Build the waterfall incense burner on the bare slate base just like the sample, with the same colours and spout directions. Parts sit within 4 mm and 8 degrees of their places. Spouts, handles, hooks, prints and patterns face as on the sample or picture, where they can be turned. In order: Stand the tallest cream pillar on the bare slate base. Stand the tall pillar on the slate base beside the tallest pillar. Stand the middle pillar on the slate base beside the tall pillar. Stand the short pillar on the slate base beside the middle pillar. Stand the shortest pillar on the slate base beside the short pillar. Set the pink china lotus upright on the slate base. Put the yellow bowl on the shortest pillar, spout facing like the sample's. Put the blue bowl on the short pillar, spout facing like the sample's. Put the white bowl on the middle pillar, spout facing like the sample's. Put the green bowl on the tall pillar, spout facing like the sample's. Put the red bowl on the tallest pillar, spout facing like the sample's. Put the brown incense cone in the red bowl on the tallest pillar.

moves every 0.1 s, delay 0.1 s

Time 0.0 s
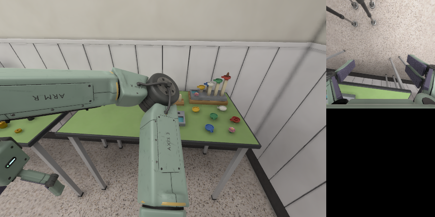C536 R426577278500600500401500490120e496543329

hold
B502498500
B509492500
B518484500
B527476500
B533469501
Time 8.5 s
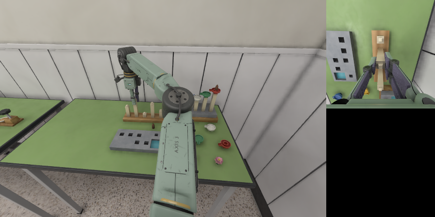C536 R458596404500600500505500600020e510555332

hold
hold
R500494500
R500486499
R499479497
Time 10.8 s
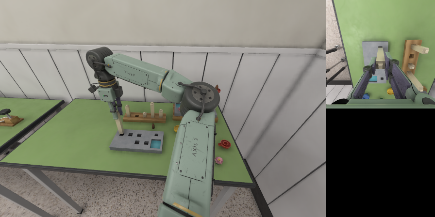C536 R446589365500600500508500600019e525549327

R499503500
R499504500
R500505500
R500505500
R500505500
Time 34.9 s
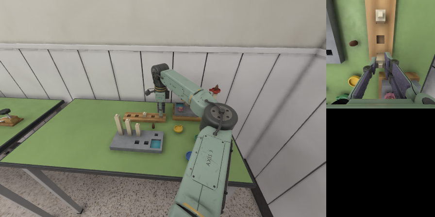C536 R496614402500600500506500600019e541565324

R500494500
R500486500
R499477499
R499471495500499500500
R497467484500496500500
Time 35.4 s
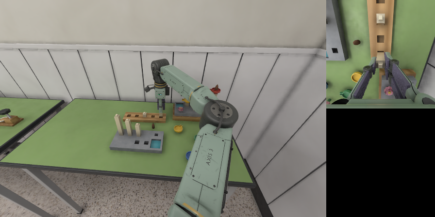C536 R496607401500600500506500600019e541562324

R495465472500492500500
R493471461500484500500
R492479453499477500500e524482478
R491488449498472500500e524485477
R490492447498470500500
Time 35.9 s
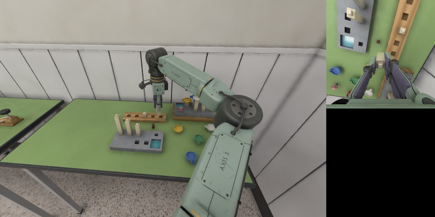C536 R493593383501600501479499598019e548553317

R488496448499469500500
R486497449499469500500
R480497452498469500500
R475497459498469500500
R468500473499468500500e490491505
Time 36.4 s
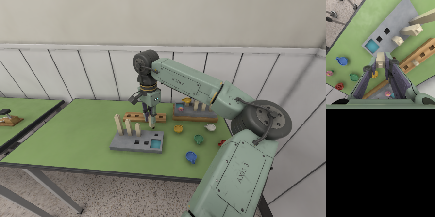C536 R485590357501600501430500572019e558552309

R464504488499469501500e482490512
R466516497499469501500
R473528501499470501500
R484534501500475500500
R491532500500480500500
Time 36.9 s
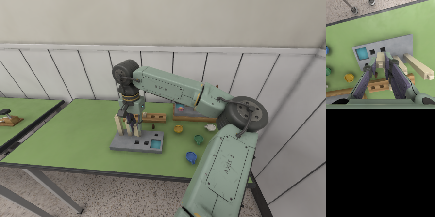C536 R469598352500600500403500524019e550553315

R496525500500488500500
R499516500500495500500
R500508500
hold
hold
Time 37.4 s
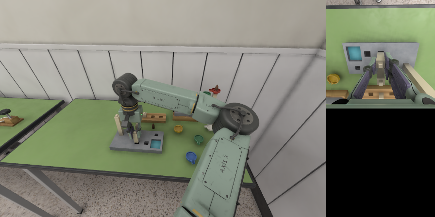C536 R467608352501600500400501509019e550560318

hold
R500501500
R500503500500499501500
R500505500
R500505501
R500505501
R500505500
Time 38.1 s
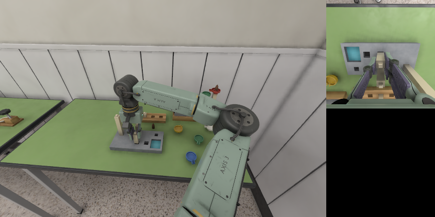C536 R467610352500600500400500508019e550562318

R500505500
R500505500
R500505500
R500505500
R500504500
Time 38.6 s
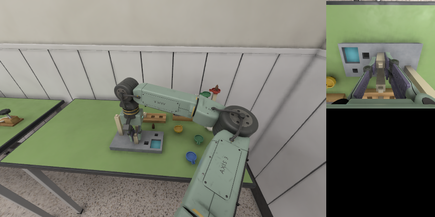C536 R467613352500600500400500508019e551563318

hold
hold
R500500500
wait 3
R500500500500500500512
hold
hold
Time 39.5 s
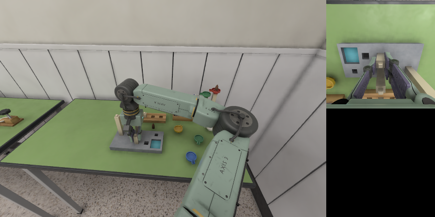C536 R467613352500600500400500508019e551563318

hold
hold
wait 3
R500494500
R500486500
R500474500
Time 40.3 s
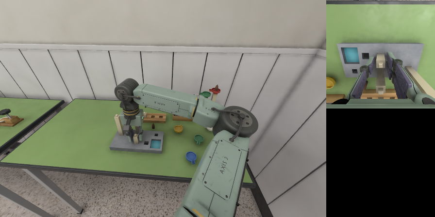C536 R467612352500600500400500508031e551563318

R500464501500501500500
R500455504500505500500
R501452508500511499500
R501455517500519500500
R502464525500527500500
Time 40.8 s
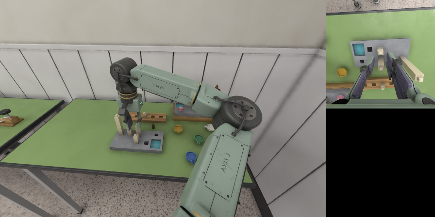C536 R468592354500600500401500516031e548552317

R503482535500533500500
R503499543500535500505
R503514547500535500500
R503523546500534500500
R504528546501534500500
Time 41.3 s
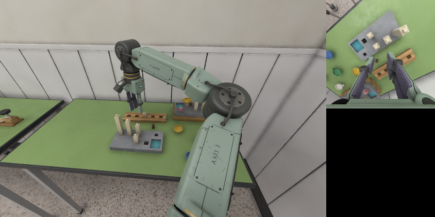C536 R469585373500600499426500567036e539546320

R504529545501534500500
R504531545501536499500
R502531541501535499500
R502530533501530500500
R502528524502524500500
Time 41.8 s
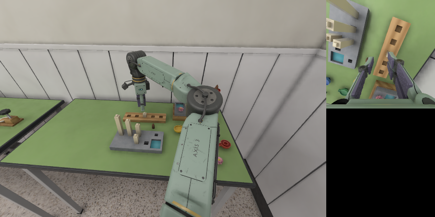C536 R470600396500600499480501598036e527552327

R502523514501516500500
R500516506501507500500
hold
R500504500
hold
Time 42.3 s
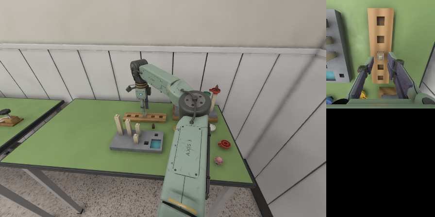C536 R471610403500600500505500600036e524557330

hold
R500504500
R500509500
R501513500
R501514500
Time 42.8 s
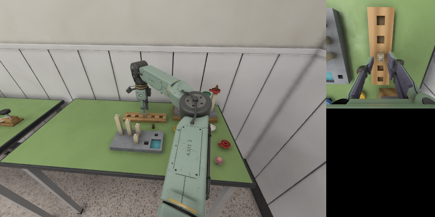C536 R471612403500600500505500600036e524558330

R500513500
R499512500
R499509500
R500505500
R500502500
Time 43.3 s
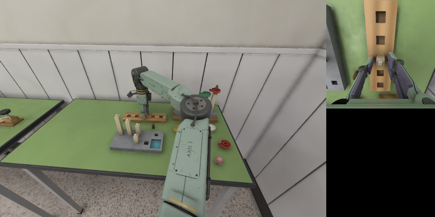C536 R471618403500600500505500600036e525561330

hold
R500500500500501500474
hold
hold
hold
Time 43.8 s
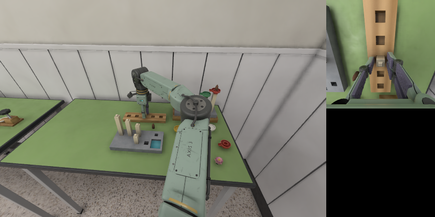C536 R471619403500600500506500600030e525561331

hold
hold
hold
hold
hold
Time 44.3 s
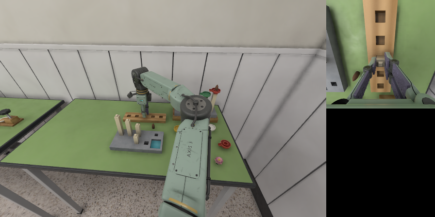C536 R471619403500600500506500600019e525561331

hold
R500494500
R501487499
R502479498
R504475495
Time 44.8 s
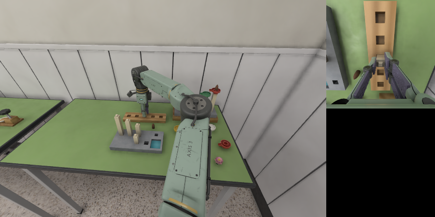C536 R471616403500600500506500600019e525560330

R512475486
R523479475
R531487467
R533494461
R527499457
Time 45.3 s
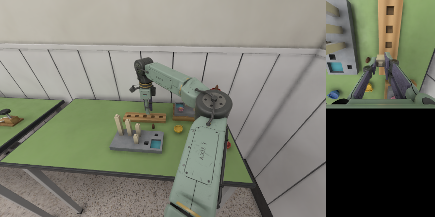C536 R480605393500600501506499600019e537553323

R519501453
R506501450499501500500
R494502449
R484503451
R480506454498501500500
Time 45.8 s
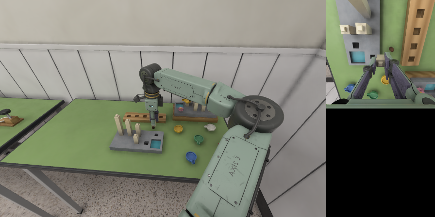C536 R487605369500600501507499600019e555550310

R482510463
R486514472
R492515484
R496513493
R499508498500500500500
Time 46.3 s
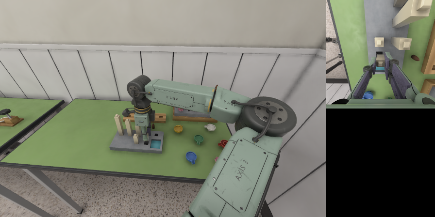C536 R479611352500600500508500600019e558549307

hold
hold
hold
R500501501
R500503501
R500504500
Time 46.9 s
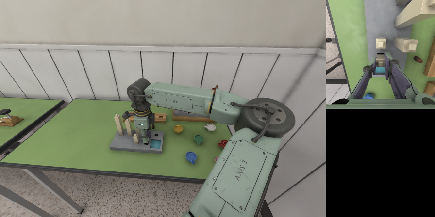C536 R479613351500600500508500600019e558550307

R500505500
R500505500
R500505500
R500505500
R500505500
